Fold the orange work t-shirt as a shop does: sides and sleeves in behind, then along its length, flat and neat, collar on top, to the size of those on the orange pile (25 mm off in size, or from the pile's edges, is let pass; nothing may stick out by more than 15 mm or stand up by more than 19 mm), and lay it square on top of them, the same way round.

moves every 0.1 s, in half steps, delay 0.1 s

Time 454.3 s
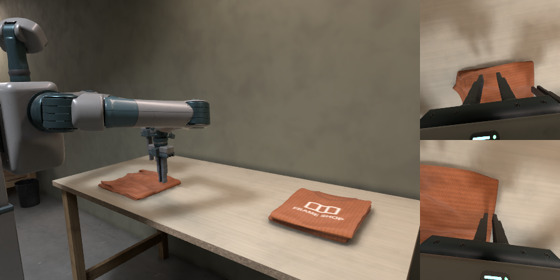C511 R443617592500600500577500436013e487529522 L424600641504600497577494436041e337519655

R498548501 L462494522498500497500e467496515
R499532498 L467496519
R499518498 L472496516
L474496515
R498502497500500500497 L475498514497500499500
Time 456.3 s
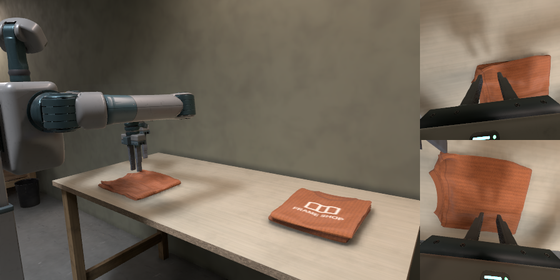C511 R405601601504600497577495436040e469522552 L406600652507600494576490436044e317519662

R387488531495500496500e412492588 L492498503e495502503
R400492527 L494498502e494500502
R410496523498500497504 L494498502e501498502
R422498520
R429498520499500498500 L497498499
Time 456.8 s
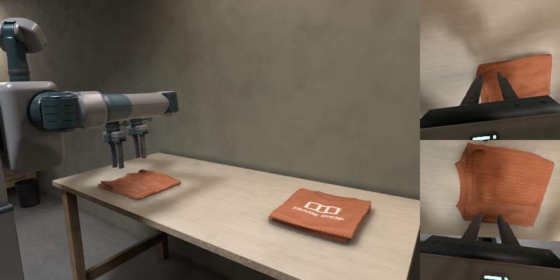C511 R384600608507600494577491436044e451521568 L405600653508599493576489436044e315519662

R437498517499500498500
R443500515
R451498513499500498500
R459498510
R473498506
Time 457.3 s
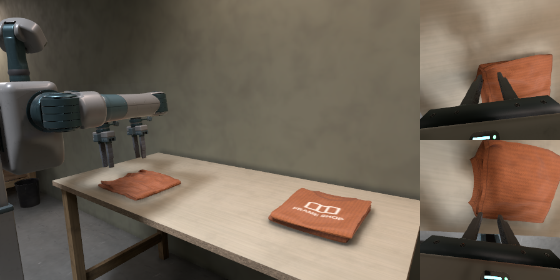C511 R372600611508599493576489436044e440521576 L404600653508599493576489436044e315519662

hold
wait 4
L499498496
R502498496 L501498494
hold
hold
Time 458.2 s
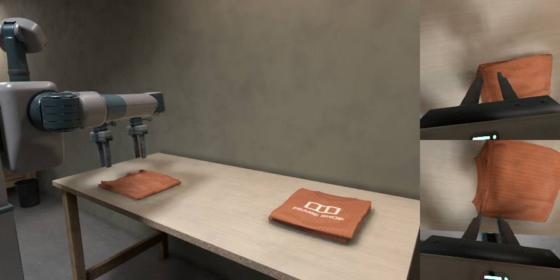C511 R370600612508599493576490436044e439521576 L404600653508599493576489436044e315519662

hold
hold
R496506501499500498505 L493506500500500500505
R490516507499500498509 L486514504499500498509
R483526511 L478526507
R479532516499500498504 L475532509498500497504
